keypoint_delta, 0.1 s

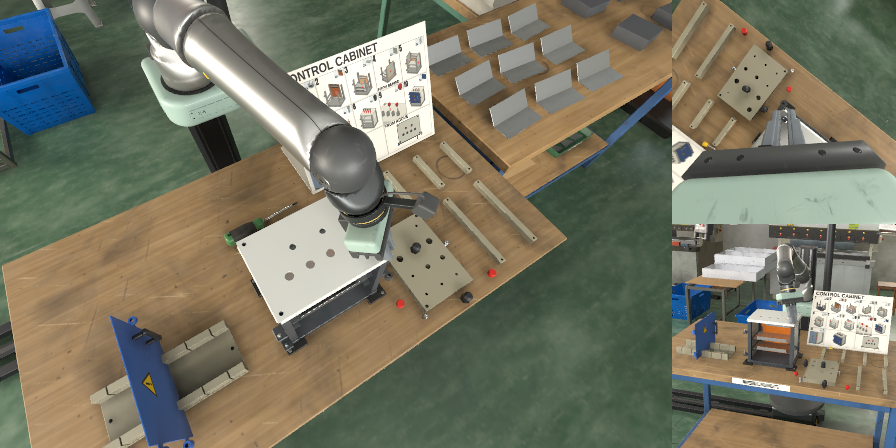R 94 511 227, 36 93 -10, -26 0 -96, 9. Base. Camera 750, 2 88 47, 100 -2 0

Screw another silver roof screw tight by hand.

R505501511494500465488500487 B500500500
